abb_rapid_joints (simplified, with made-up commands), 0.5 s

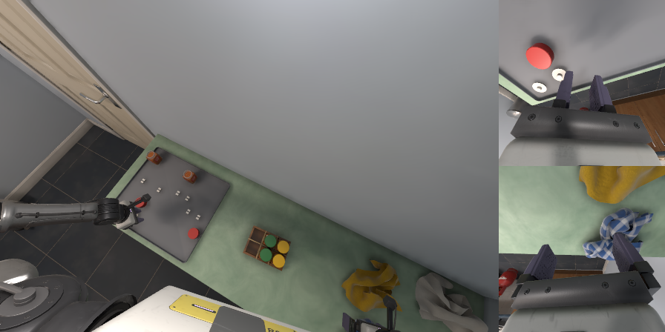R joints -6 91 -82 136 2 -45 88, 50 -399 169, 0 0 -100, 0 -100 0, 94. L joints 31 84 -102 109 39 -30 9, 165 497 91, 0 0 -100, -73 -68 0, 30. Torso joints 581. Base. Head 15 69. Camera 214 15 884, 35 9 -93, 26 -97 0
T_ROB_R: MoveAbsJ [-5.8,90.9,-82.3,136.2,2.5,-45.2,88.4], v10, fine, tool0;
T_ROB_R: g_MoveTo 94.0;
T_ROB_L: MoveAbsJ [30.7,84.4,-102.2,109.2,39.4,-30.1,9.0], v10, fine, tool0;
T_ROB_L: g_MoveTo 30.1;
Set_torso [580.8];
Set_base [0.0,0.0,0.0];
Set_head [15.0,68.7];

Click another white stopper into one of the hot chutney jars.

T_ROB_R: MoveAbsJ [-5.8,90.9,-82.3,136.2,2.5,-45.3,88.4], v10, fine, tool0;
T_ROB_L: MoveAbsJ [29.8,83.2,-102.6,95.9,56.0,-21.1,0.5], v150, fine, tool0;
Set_base [0.0,-0.1,0.0];
Set_head [15.1,68.7];
